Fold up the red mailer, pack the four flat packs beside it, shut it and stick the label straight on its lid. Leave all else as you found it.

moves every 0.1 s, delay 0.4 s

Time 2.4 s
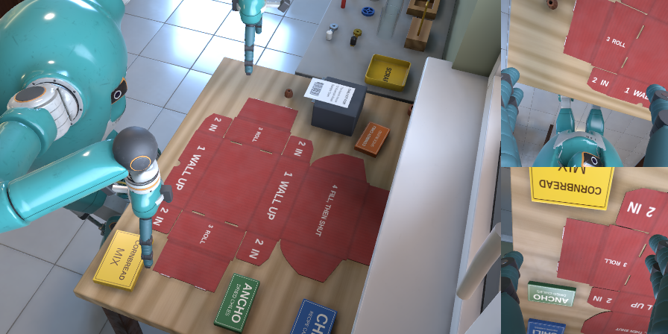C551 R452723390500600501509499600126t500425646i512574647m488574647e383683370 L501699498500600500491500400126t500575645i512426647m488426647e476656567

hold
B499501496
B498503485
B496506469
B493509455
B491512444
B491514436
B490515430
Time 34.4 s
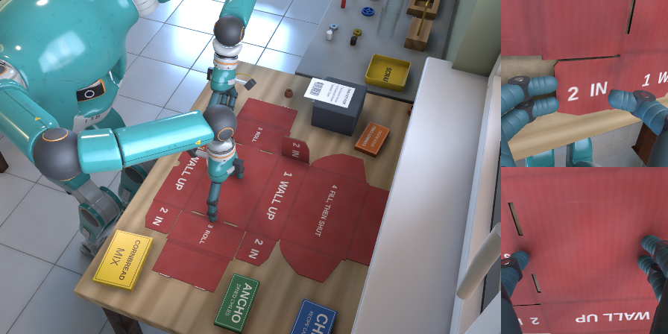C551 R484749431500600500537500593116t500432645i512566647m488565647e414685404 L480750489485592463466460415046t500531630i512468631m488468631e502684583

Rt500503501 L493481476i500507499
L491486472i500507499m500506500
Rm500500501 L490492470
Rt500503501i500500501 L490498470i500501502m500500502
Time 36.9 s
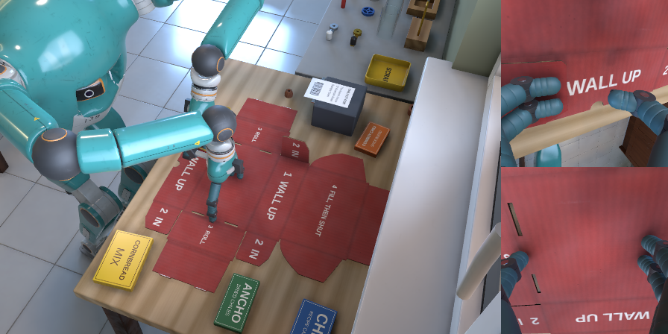C551 R484749431501600500537499593117t500431645i512566647m488565647e414685403 L468748458484590459467456417042t500531630i512471629m488472629e504683550

L514484529i500502497e496491536
L513487529e495493536
L512483525
L509485517
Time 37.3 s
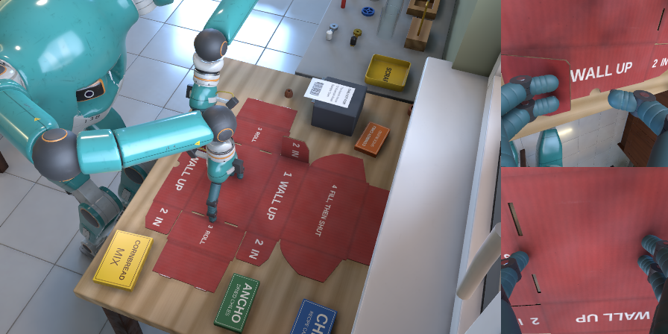C551 R484749430501600500537499593117t500432645i512566647m488566647e414685403 L470739463483589458467455417046t500531630i512468634m488468632e504680557

L504493507
hold
hold
hold
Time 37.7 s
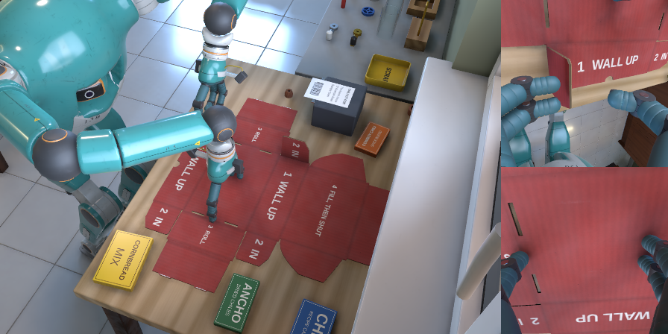C551 R484749430501600500537499593117t500432645i512566647m488566647e414685403 L475731475483589458467455417044t500531630i512470631m488470631e502677572

hold
R498506497t500511502i500492501m500492501 L507501494502500499500t500505504i500492507m500493507
R497497493t500525503i500482502m500482502 L513500488504500498500t500510512i500485516m500485516
R496493488501500500500t500538501i500471502m500470502 L514500486505500498500t500523515i500479514m500479514
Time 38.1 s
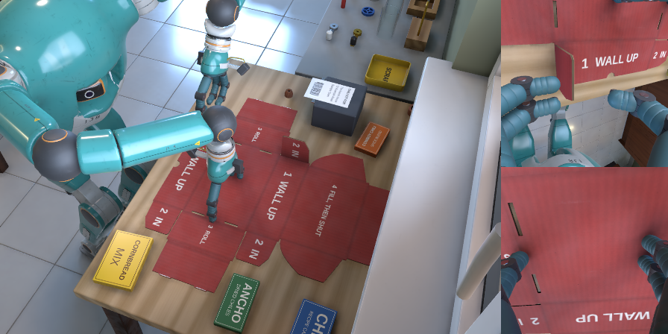C551 R484749430501600500537499593117t500432645i512566647m488566647e414685403 L475729478483589458467455417044t500531630i512470631m488470631e501676575

R495493484t500536498i500472500m500472500 L513500488504500498500t500527511i500480508m500480508
R495495482501500499500t500526495i500478498m500478498 L513500488504500498500t500524504i500483502m500483502
R495496482t500474499i500503497m500504497 L513500488504500498500i500486500m500486500
R497498489501500500500t500475501i500501487m500502487 L508500492t500507500
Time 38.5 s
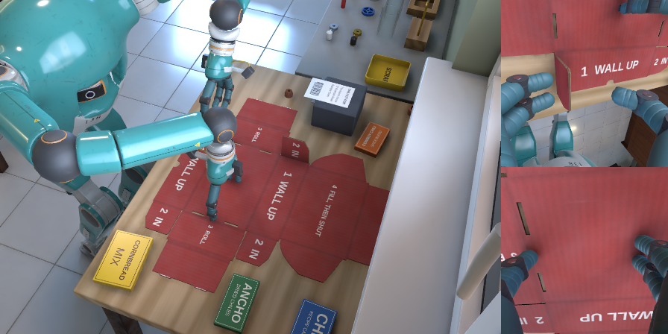C551 R483748428499600501537500593090t500447647i512555648m488554648e413684403 L479729474484591462466459416063t500538638i512458642m488458642e502676571

Rt500487497i500499484m500499484
Rt500506493i500494487m500494487 Lt500501500
R500500500t500511489i500499493m500499493
Rt500512486i500499498m500499498 L500500500
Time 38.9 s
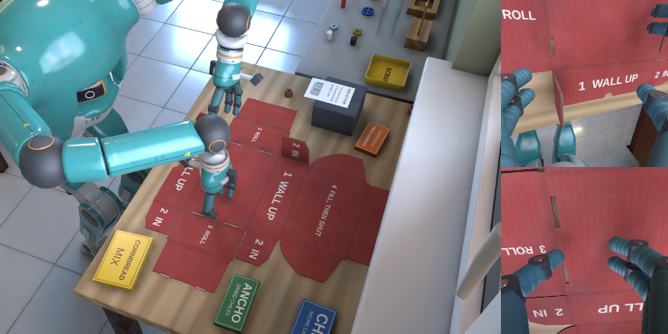C551 R481746421501600502537498593058t500460647i512535646m488535646e409684399 L484729469487593467465464413112t500566646i512437647m488437647e502676563

Rt500515492i500495498m500495498
Rt500516498i500488496m500488496
Rt500495503i500500501m500501500 L501500499
R498499494t500494497m500504501 L504500496502500500500
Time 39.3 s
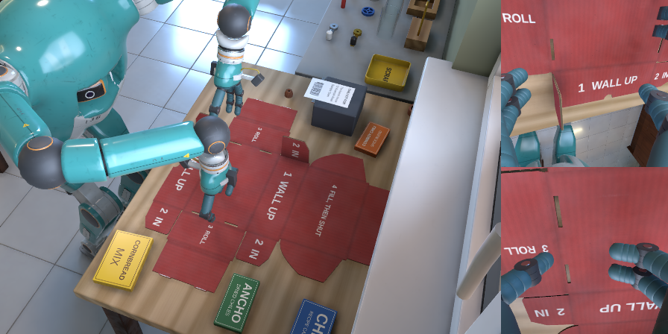C551 R481745421501600503537497593052t500462638i512531631m488531631e408684399 L485729469487593467465464413116t500567646i512434646m488434647e502676562

R496497487t500502496i500500502m500499502 L509500493503500499500
R495496482501501499500t500500497i500503501m500502501 L512500490504500498500
R496496482t500499499i500502500 L513501488504499498500
R497496481501500500500 L513501488504499498500
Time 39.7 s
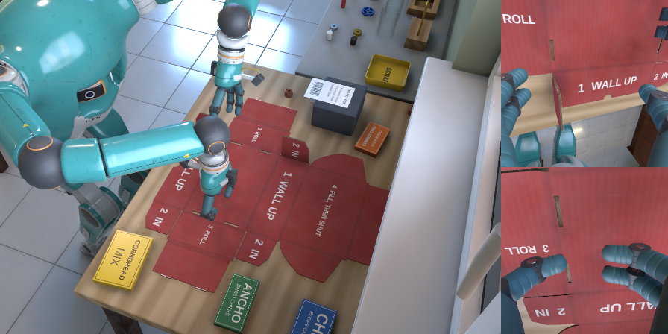C551 R481745421501600503537497593038t500471634i512525630m488526629e408684399 L485729469487594467465465413116t500567646i512434646m488434647e502676562

R498496481501500500500m500502500 L513502488504500498500
R500497481501500499500 L512503488505500498500
R502498481501500499500 L512503487505500498500
R504499482501500500500 L512504487504500498500
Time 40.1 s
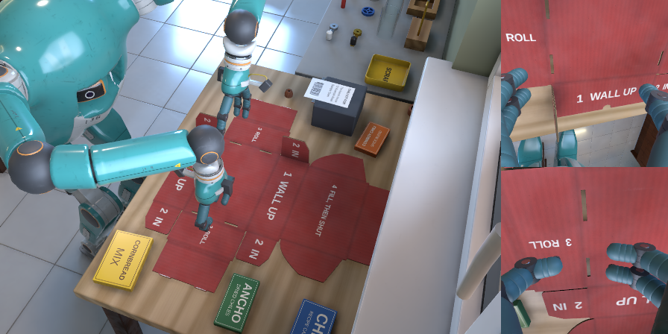C551 R479743413502600504537496593042t500470630i512529631m488528631e405684397 L490729465489596473465471411116t500567646i512434646m488434647e502676556

R507499483501500500500 L512505488504500498500
R510500485501500500500 L512506489504500498500
R512502486501500499500 L512507489504500498500
R514503488501500499500 L511509489504500498500
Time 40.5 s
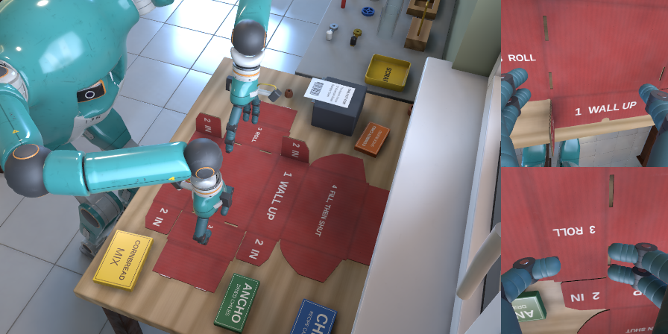C551 R480742405503600506537494593044t500469629i512529631m488530631e403685395 L496730459492598480464478409116t500567646i512434646m488434647e501676547

R515503489501500500500 L509511490504500498500
R516504491501500500500 L508513492504500498500
R516505492 L507515493504500498500
R516507492 L505516494504500498500
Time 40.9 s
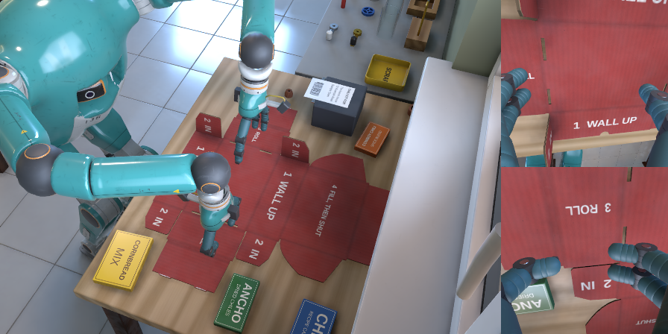C551 R485742398503600508537492592044t500469629i512529631m488530631e407687397 L501733455494599486463485408116t500567646i512434646m488434647e500677538

R515509493501500500500 L503517496504500498500
R512512496 L502517497504500498500e496504489
R509514498 L501516498504500498500e496503491
R506512499 L500512499503500499500
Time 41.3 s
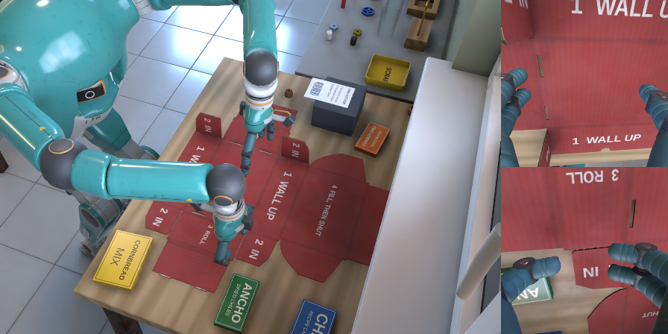C551 R492744394503600509537490592044t500469629i512529631m488530631e415690403 L504739451497600493463492408116t500567646i512434646m488434647e498680530

R504508500 L500509500502500499500
R501505500 L501505500
hold
hold
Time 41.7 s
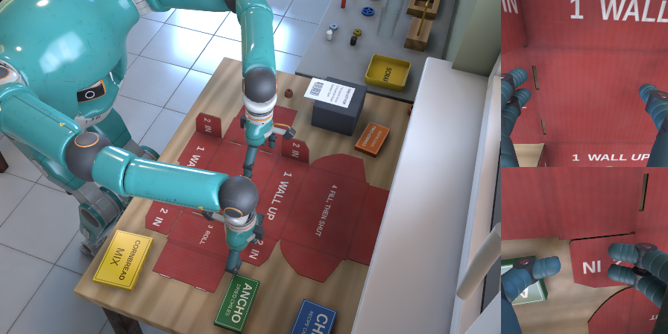C551 R497749393503599510537489592044t500469629i512529631m488530631e424695411 L505746450499600499462498407116t500567646i512434646m488434647e496682525

hold
hold
hold
L499499500
hold
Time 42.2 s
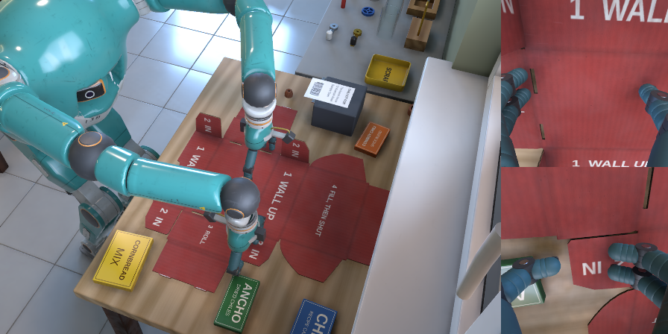C551 R497750393504600509537490592044t500469629i512529631m488530631e425696412 L505748450500600500463500407116t500567646i512434646m488434647e496683524

hold
L500500500
hold
R500502500500501500500
R502502500500508500500 L500500499
R504501499501517499500 L499500499
R504501499501522499500 L498501498
R503501498501523500500t500501501 L498501498
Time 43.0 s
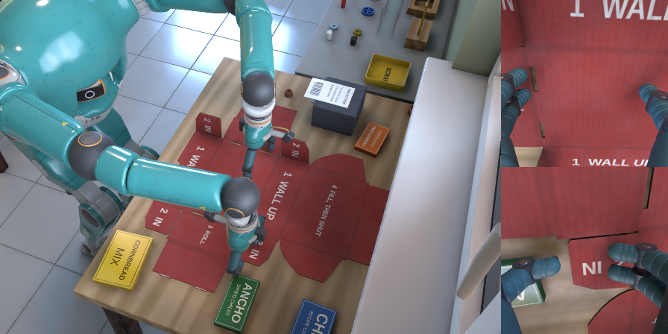C551 R497750393504600509537490592044t500469629i512529631m488530631e425696412 L505747450500600500463500407116t500567646i512434646m488434647e496683524

R503501498501523500500 L498501498
R503501498500522500500e498496499
R501501498500515500500 L499500498
R500500499t500500499
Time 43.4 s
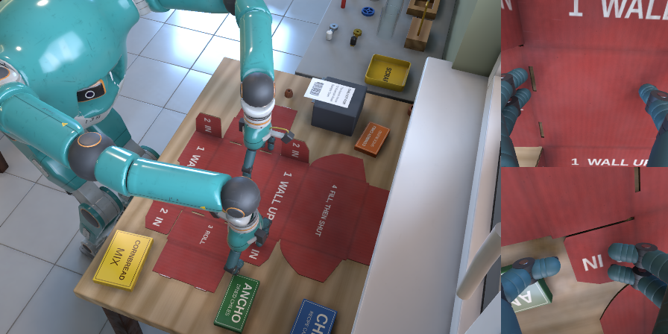C551 R499750392506600508555490583044t500469629i512529631m488530631e424696412 L504747450500600500463500407116t500567646i512434646m488434647e496683524

R500501500500501499500 L499500499
hold
R499500500500500500500t500499500
R500500501
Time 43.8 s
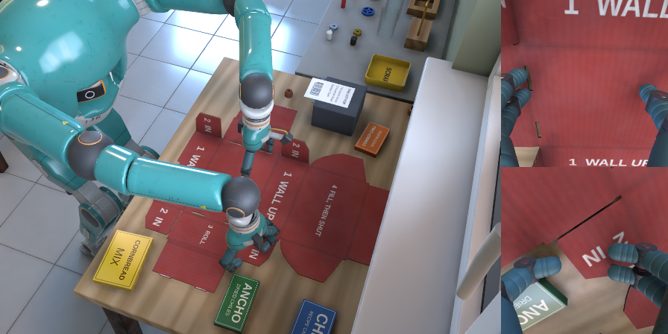C551 R500751392508600506577490563043t500470630i512529631m488530631e424695412 L504748449500600500463500407116t500567646i512434646m488434647e495683523

hold
hold
L500500501
R500500502 L500500503 B501498500
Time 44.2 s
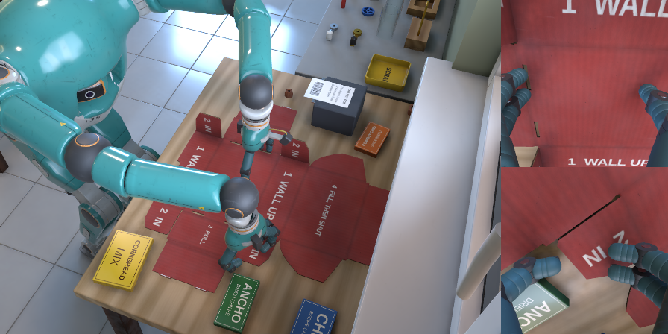C551 R500751392508599506578490562043t500469629i512529631m488530631e423695411 L503748449500600500463500407116t500567646i512434646m488434647e495683523

R500500506 L499500506 B504496500
R499500508 L499500508 B506494499
R499500509 L500501509 B507492499
R499500509 L499500509 B506492500
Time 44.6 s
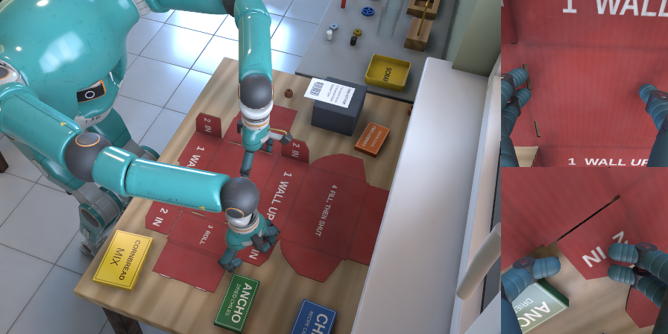C551 R500751392508599506578490562044t500469629i512529631m488530631e424695411 L503748449500600500462500407116t500567646i512434646m488434647e495683523

R500500507 L499500507 B504494500
hold
R500499502 L500500502
hold
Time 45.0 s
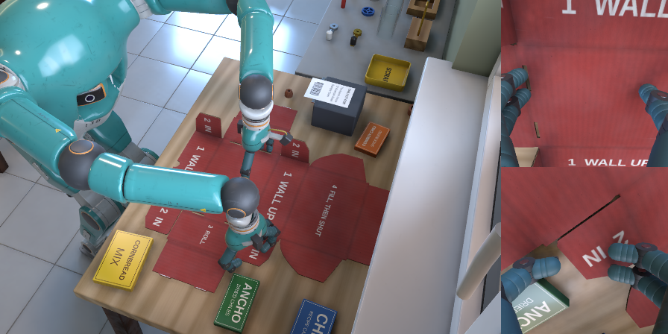C551 R500751392508599506578490562044t500469629i512529631m488530631e422694405 L503748449500600500462500407116t500567646i512434646m488434647e497683523

hold
hold
hold
L500503500
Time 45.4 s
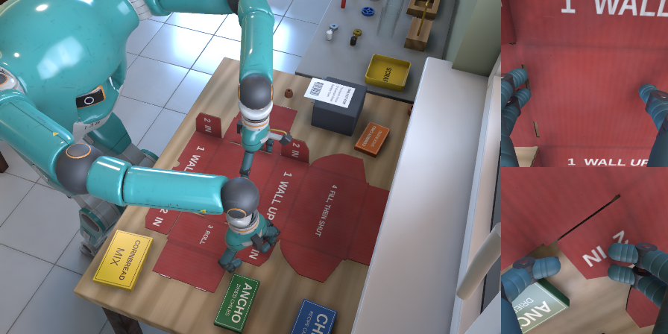C551 R499751392508599506578490561044t500469629i512529631m488530631e421693403 L503748449500600500462500407116t500567646i512434646m488434647e498682523

L500505500
L500507500
L500507500
L500508500
L500511501
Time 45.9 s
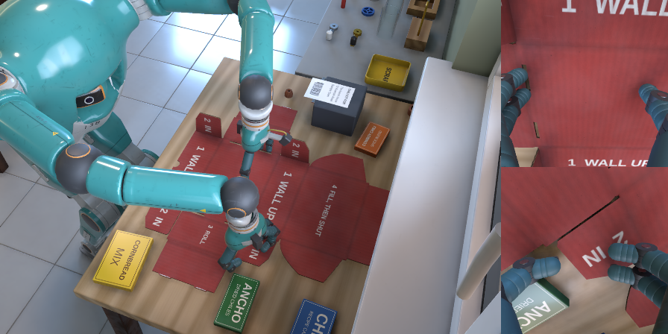C551 R499751392508599506578490561044t500469629i512529631m488530631e421693403 L503748449500600500462500407116t500567646i512434646m488434647e498682523

L500513501i500501501m500501501
L500514501
L501515501m500502501
L501516502m500503501
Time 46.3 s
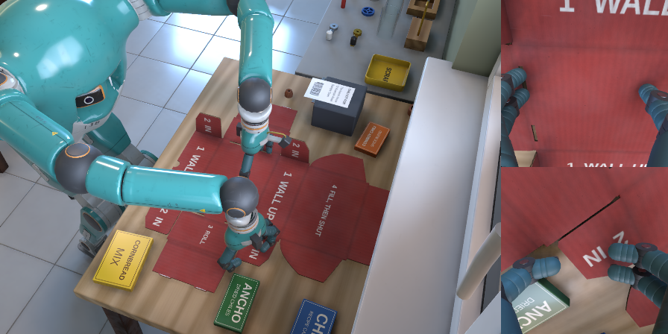C551 R499751392508599506578490561044t500469629i512529631m488530631e421693403 L503749449501600500462500407117t500567646i512433646m488433646e498683523

Li500502501
L501517502
Li500502501m500504501
hold
Li500503502m500504502
Lm500505502
hold
R502502499
R503504499
R503506498 Li500503501m500506502
R502506498
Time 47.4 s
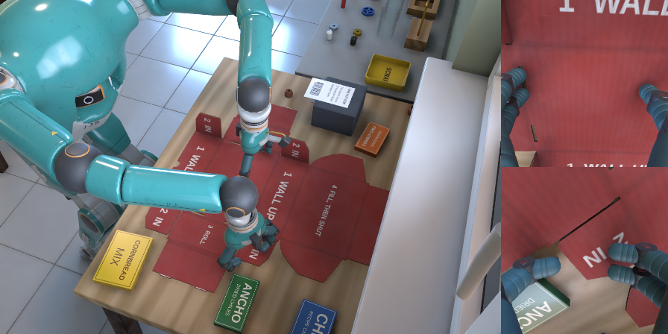C551 R499751392508599506578490561044t500469629i512529631m488530631e421693403 L503749449501600500462501407117t500567645i512433647m488433646e498683522

R502506499
R503506499 Li500503501
R501501499 Lt500499501m500506502
R501501500t500500501
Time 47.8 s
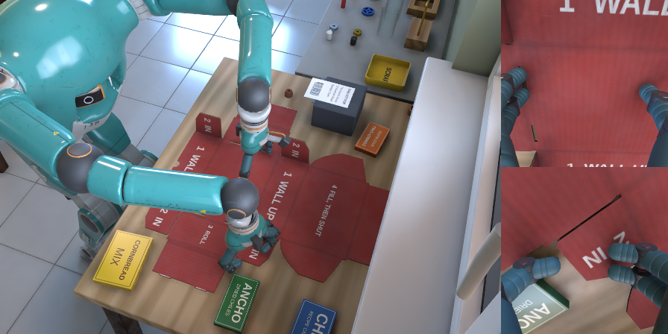C551 R500752391508599506578490561044t500469629i512529631m488530631e422694404 L503749449502600500462501407117t500568645i512433647m488433646e498683522

hold
Li500504502m500507501
hold
hold
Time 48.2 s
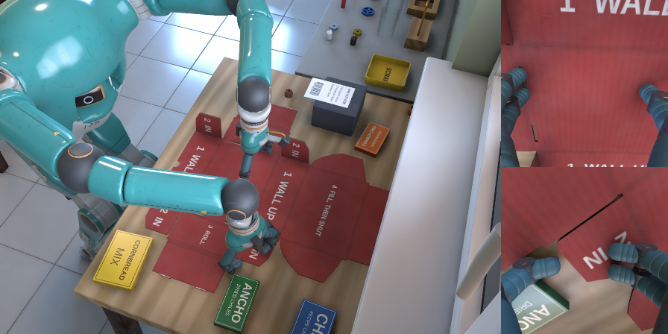C551 R500752391508599506578490561044t500469629i512529631m488530631e422695404 L503749449501600500462501407117t500568645i512434646m488433647e498683522

Lt500498501
R502501501
R503501503
R503501504
R503502503
R503502503 Lm500508502
R501502499
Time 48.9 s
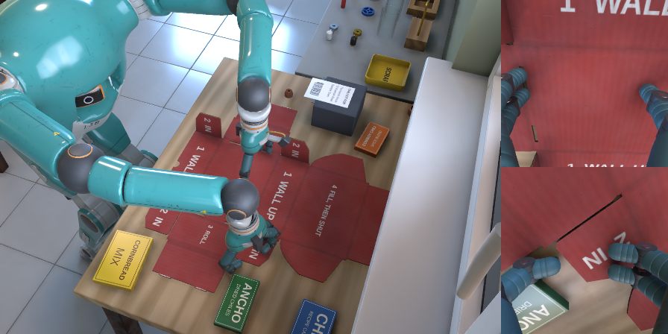C551 R500752392508599506578490561044t500469630i512529631m488530631e422695404 L503749449502600500462501407117t500568646i512434646m488433646e498683523

hold
Lt500497500
Rt500501500
Rt500502499
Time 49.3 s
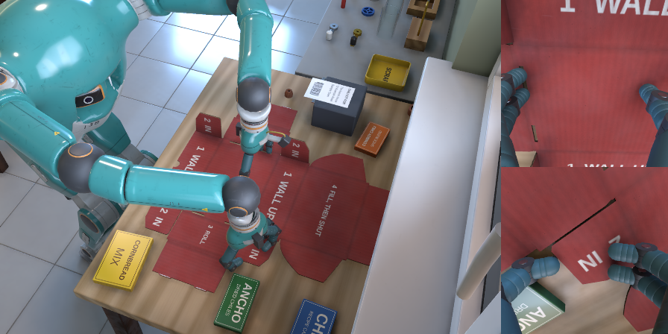C551 R500752393508599506578490561045t500468630i512529631m488530631e422695404 L503749449502600500462500407117t500568646i512434646m488433646e498683523

Lm500509502
hold
R503501500
R503501501501500500500 Lm500510502
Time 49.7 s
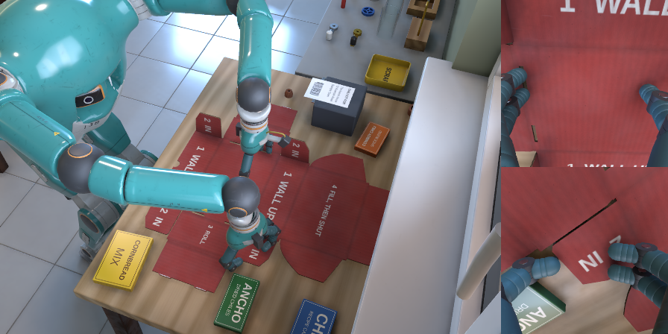C551 R500752393508599506578490562044t500468630i512529631m488530631e422695404 L503749449502600500462501407117t500568645i512434646m488433646e498683523

R503500501506500498500 Lt500496502i500505502
R502498500511500496500
R501497499514500494500
R501497499516500494500
R501496499516500494500 Lm500511501
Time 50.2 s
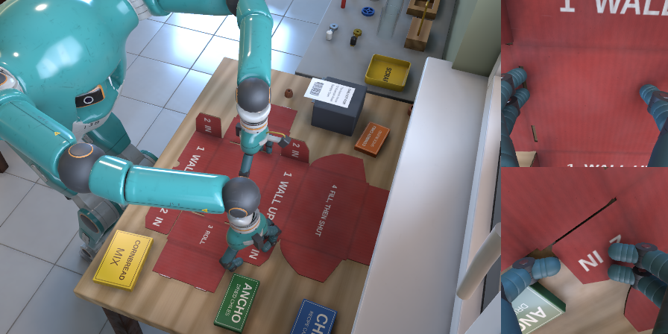C551 R500752393508599506578490561044t500468629i512529631m488530631e422695404 L503750449502600500462501407117t500568645i512433646m488433646e498683522

R501495500515500494500t500503500
R502492502510501496500
R503489505 Lm500510502
R505483510502500500500 Lt500496501
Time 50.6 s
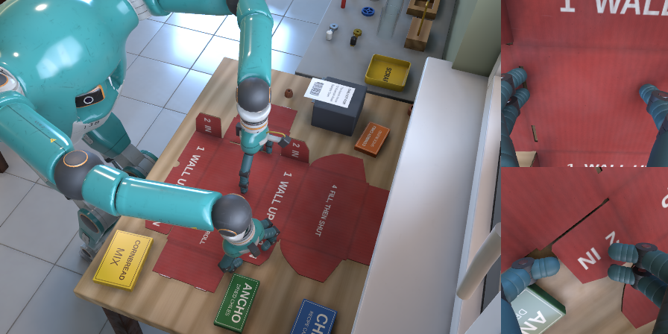C551 R500750393516595525577472558045t500468629i512529631m488530631e421698402 L503749449502600500462501407117t500568645i512434646m488433646e498683523

R507480514 Lm500509503
R510480519 Li500506502
R513482523t500503500 Lm500509503
R515488526t500503501
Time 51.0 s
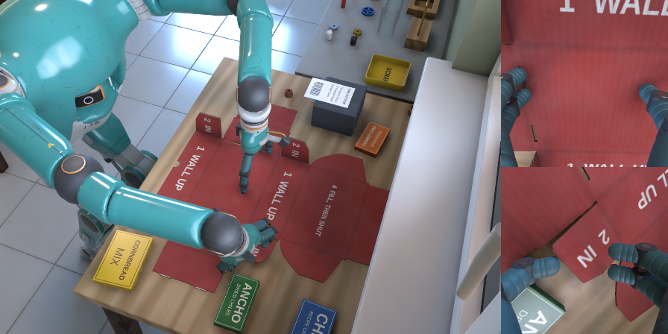C551 R500746393522590538575460553044t500468629i512529631m488530631e420698401 L503749449501600500462501407116t500567646i512433647m488435646e498683523

R517493527t500501502
R516495524t500499501 Lm500508503
R515499524t500498500
R515506524e507500510 Lm500507503
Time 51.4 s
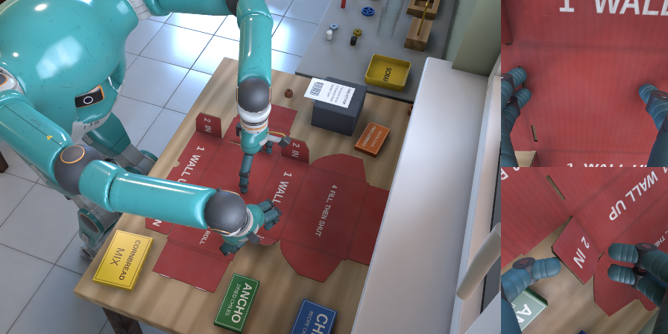C551 R503736399521590539575460552043t500470628i512529631m488530631e422694403 L503749449501600500462501407116t500567645i512433647m488435646e498683522

R514512523e507502509 Li500506501
R513517520e505506508
R510522518500500500500
R507522513
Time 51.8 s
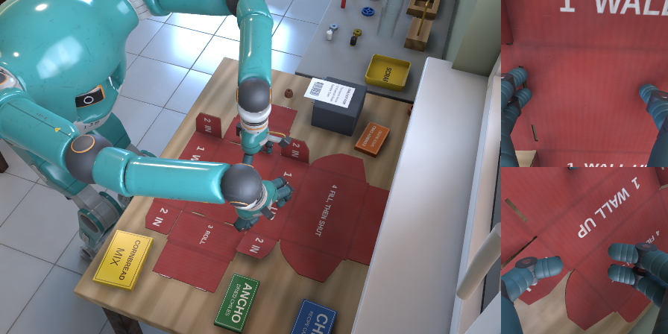C551 R509734411521590539575460552042t500470630i512529631m488530631e426693408 L503749449501600501462501407116t500567645i512434647m488435647e498683522

R506519508 Lm500506503
R504518505 Li500504501
R503517503 Lm500506502
R502512501 Li500501500
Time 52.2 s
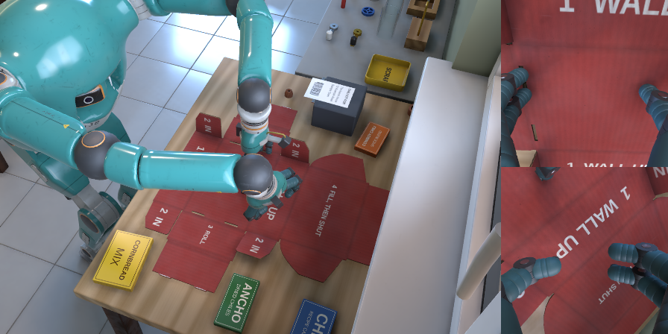C551 R514741420521590539575460552043t500469629i512529631m488530631e428695412 L503749449501600501462501407115t500567645i512435647m488435647e498683522

R502508500 Li500499500
R502509500
Rt500499501 Li500498500
R502508500 Li500497499
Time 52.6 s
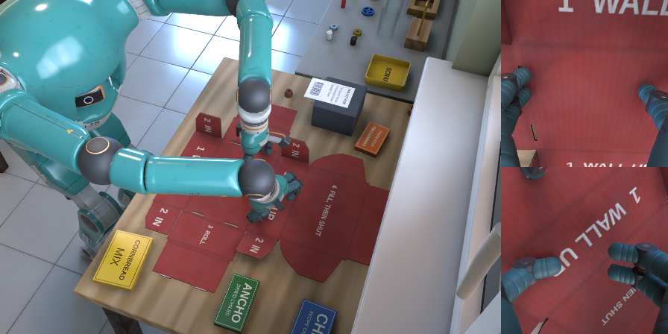C551 R515748423521590539575459552043t500469629i512529631m488530631e429699412 L503749448501600501462501407113t500566646i512438648m488434647e498683522

Lm500506502
R502507500 Li500497499
R500495496t500498502 Lt500498501
R498480491
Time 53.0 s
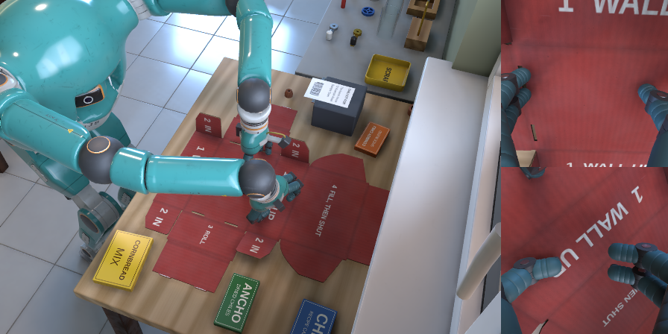C551 R515748423521590538575460553043t500470629i512529631m488530631e429699412 L503749448501600501462501407114t500566646i512437648m488434647e498683522

R495470484 Li500497499m500506502
R492472478t500500499
R488479472t500501499
R485485469 Lt500499501
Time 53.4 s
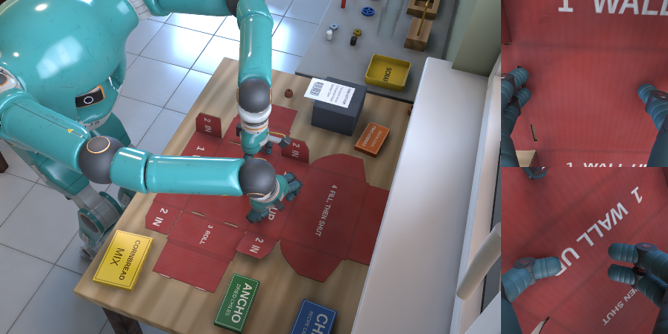C551 R514746422521590538575460553044t500469630i512529631m488530631e429699412 L503749448501600501462501407115t500566646i512435647m488434647e498683522

R480488474498495499500e483489480
R475488481495490498500 Li500496499
R468490492492483497500
R460496500490476497500
